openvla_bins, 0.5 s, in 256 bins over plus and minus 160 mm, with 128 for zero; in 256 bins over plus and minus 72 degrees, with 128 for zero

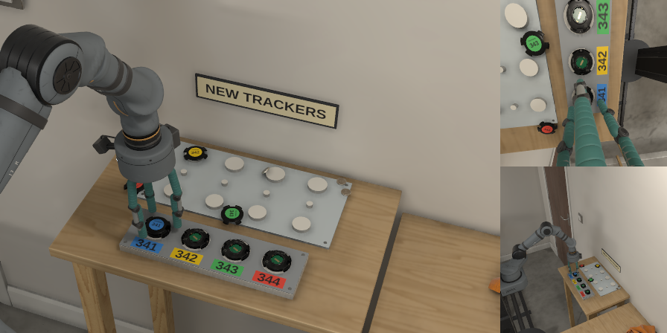R -175 99 1441, 4 74 67, 35 62 -70, 61. Base. Camera 1104, 1 -73 -69

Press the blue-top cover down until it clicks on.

127 128 129 129 126 130 122 128 128 128
